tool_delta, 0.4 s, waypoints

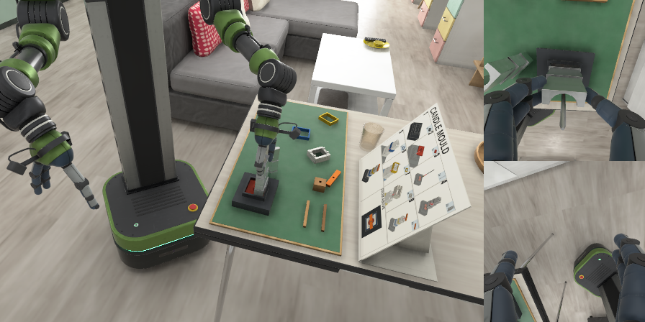R -351 568 529, 5 99 -12, -92 9 39, 126, tips 0 -75 146, 12 74 147, -12 74 147. L 93 619 718, 2 100 0, -29 1 -96, 46, tips 0 31 145, 12 -32 146, -12 -32 146. Base. Camera 1518, 4 65 76, 100 -6 0

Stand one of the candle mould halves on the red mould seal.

R500500500 L500500500500500500512t500507500i500493500m500493500
